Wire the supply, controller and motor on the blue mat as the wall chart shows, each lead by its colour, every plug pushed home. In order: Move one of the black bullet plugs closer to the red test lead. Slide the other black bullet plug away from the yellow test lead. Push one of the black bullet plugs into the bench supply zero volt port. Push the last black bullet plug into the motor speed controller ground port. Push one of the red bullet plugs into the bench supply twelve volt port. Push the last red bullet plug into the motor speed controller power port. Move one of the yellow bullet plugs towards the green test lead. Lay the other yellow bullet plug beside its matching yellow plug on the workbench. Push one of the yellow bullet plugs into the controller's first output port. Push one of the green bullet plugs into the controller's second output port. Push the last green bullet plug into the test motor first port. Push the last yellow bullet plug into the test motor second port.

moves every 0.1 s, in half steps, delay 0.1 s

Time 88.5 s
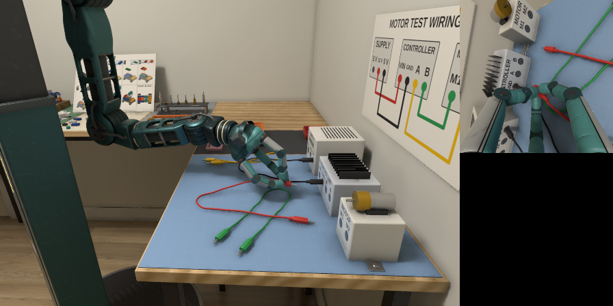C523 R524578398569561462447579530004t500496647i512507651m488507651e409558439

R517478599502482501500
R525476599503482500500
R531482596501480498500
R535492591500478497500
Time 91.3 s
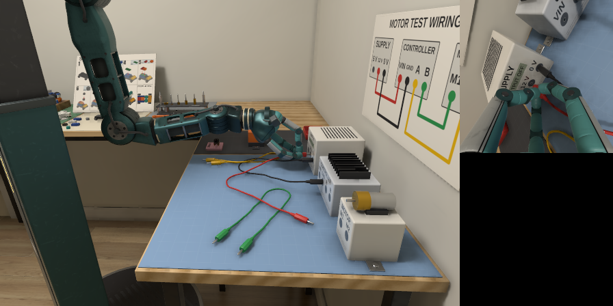C523 R544580434578561487440579511001t500499646i511506651m489507652e423558438

R508500499
R508500499
R508500499
hold
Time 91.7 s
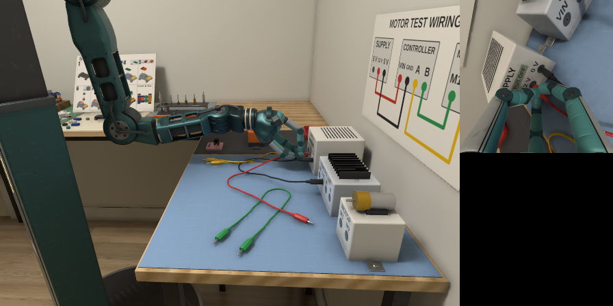C523 R545580434578561487440579511001t500499646i511506651m489507652e424558438

hold
R506500500
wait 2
Rt500506496i476486483m525486482
R503500500t500505497i481489488m520488487
R500502500t500502499i493496497m507496497
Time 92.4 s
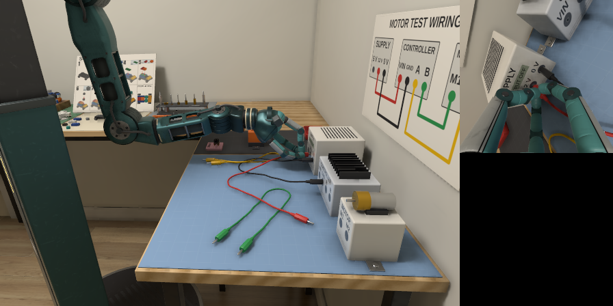C523 R545580434578561487440579511001t500499646i511506651m489506652e424558438

R500502500t500499500i501500500m499500500
R497500500t500498501i501501500m499501500
R497502500500498500500t500497500i501501499m499501499
R492506501500494500500t500496500i502501499m498501499
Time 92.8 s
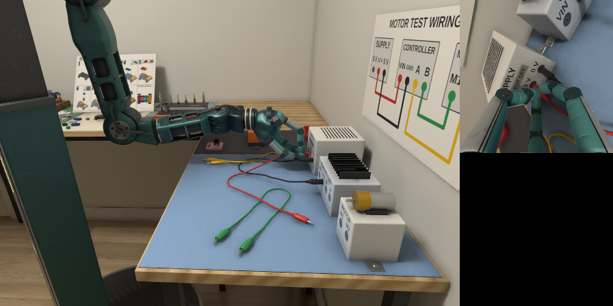C523 R545580434578561487440579511004t500499646i513507652m487508653e424558438

R484508500498490499500t500497500
R482508500498488499500i502501500
R483506501501488498500
R490504499501492498500i502501501
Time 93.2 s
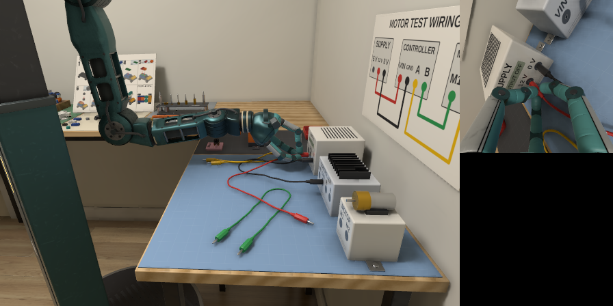C523 R542581434579561493440580505009t500494647i513508650m485509652e419559437

Ri501501501
Ri500500501
R500502500t500490506i501501502m501499501
Rt500489506i499499502m503498501
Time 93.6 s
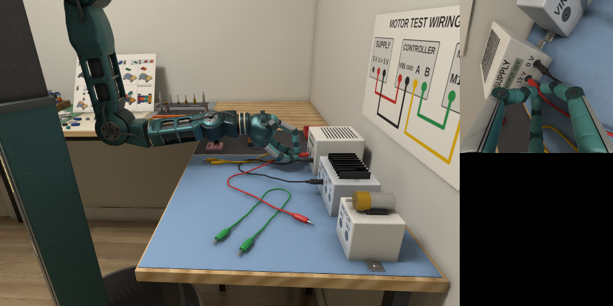C523 R541581435580560495440580504009t500494647i513508651m485509652e419559437

Ri498499501
Ri496498500m505497500
Rt500505498i495497497m506497497
Rt500517492i482490488m519489487
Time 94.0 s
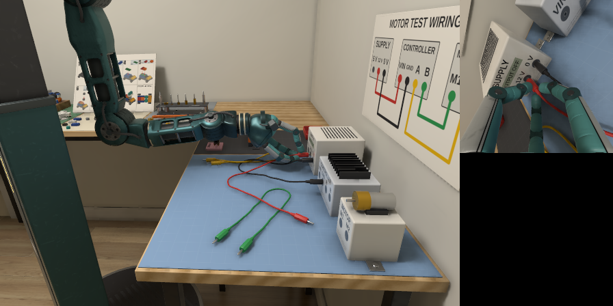C523 R541582434580560495440580504012t500483653i512507652m488507653e419559437

Rt500502500i501500500m501500500
Rt500510495i486492492m514492492
Rt500521487i473484479m528484478
Rt500530479i464479466m537479465
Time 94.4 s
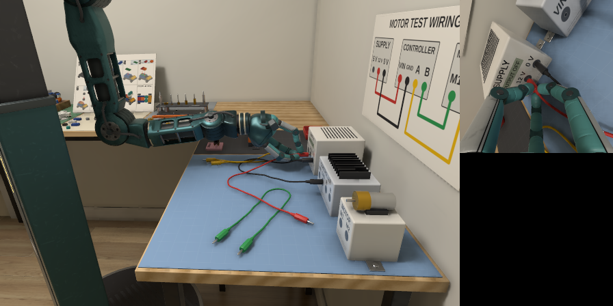C523 R541581434580560495440580504005t500487651i509505651m492505651e419559437

Rt500527481i466480468m535480467
Rt500525483i467481470m534481469
Rt500524484i468481471
Rm533481470
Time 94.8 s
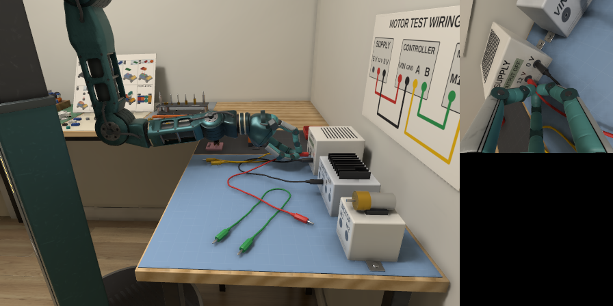C523 R541581434580560495440580504002t500490650i508505651m492504651e419559437

R500502500
R503500500
R506496500
R511496499
R516496500
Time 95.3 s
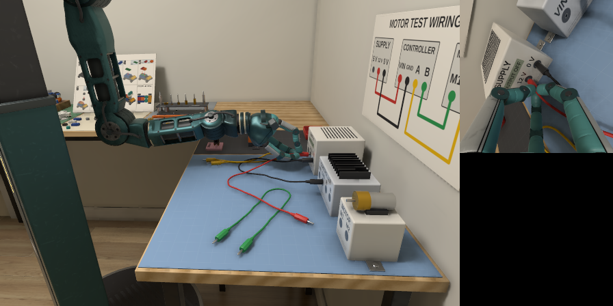C523 R542581434580560495440580505002t500490649i508505651m492504651e419559437

R521494500
R524494500
R527492499
R527492499
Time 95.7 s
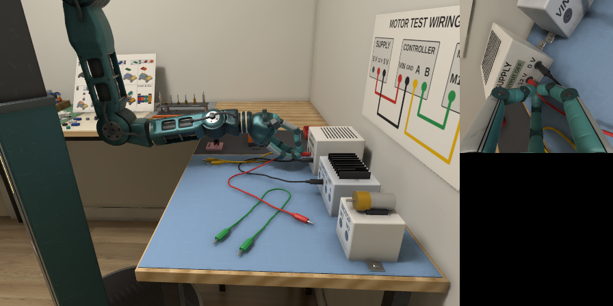C523 R543581434579561494439579505002t500491649i508505651m492504651e421559437

hold
hold
R517494499
R513494501
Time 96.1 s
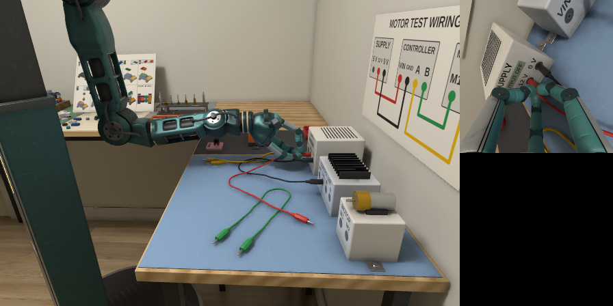C523 R543581434579561494439579505002t500491649i508505651m492504651e421559437

R508496499
R506498500
R504498501t500522486i468482472m532481471
hold
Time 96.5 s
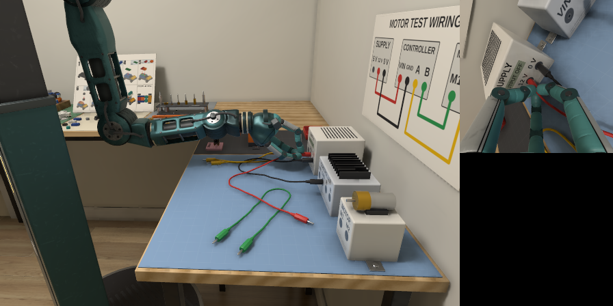C523 R543581434579561495440580504002t500491649i508505651m492504651e421559437

hold
R503498500t500521486
R500498500t500515491i476486482m524486481
R499498502t500502499i493496495m507496495
R496496502t500492503i505503501m494503501
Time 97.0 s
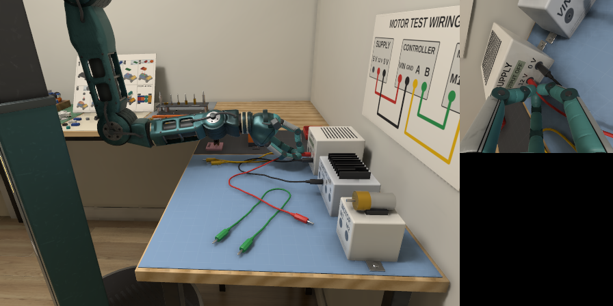C523 R543581434580560495440580504002t500491649i509505651m492505651e420559437

R487486502500502497500t500491503i507504501m492505501
R477474502500504497500t500492503i506504501
R473464498501508498500t500494501i506504501m493504501
R471460491502514501500t500497500i503502500m497502500
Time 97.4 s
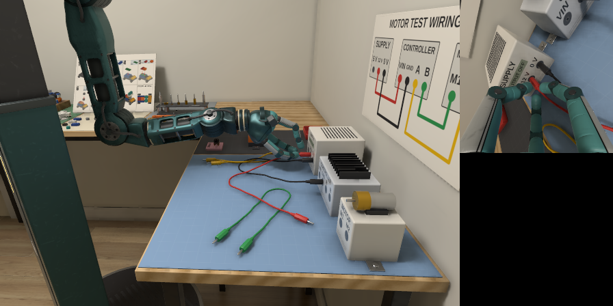C523 R540578434580559493441580505017t500483652i514508652m486508652e417559437

R467464474502522507500t500499500i501501500
R463472454505528510500
R470488431505532510500
R478502415501534508500
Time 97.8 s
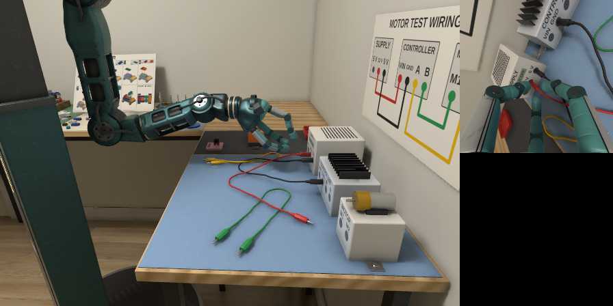C523 R533570429576563483439578516023t500480653i517510652m483510652e413559437

R485508405499534504500
R486510400499534502500
R489506400497532500500
R489504403496530499500
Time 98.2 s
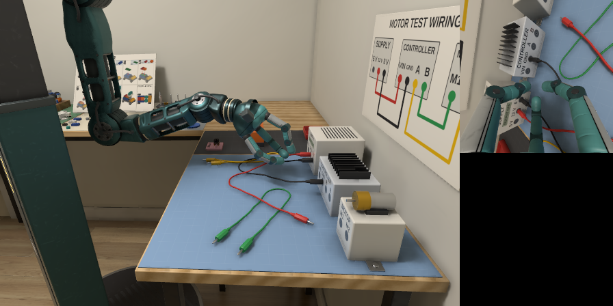C523 R528572405566566463444575533023t500480653i517510652m483510652e416559437

R491504413495526496500
R493504428495522496500
R497502445495518496500
R498500459497512497500
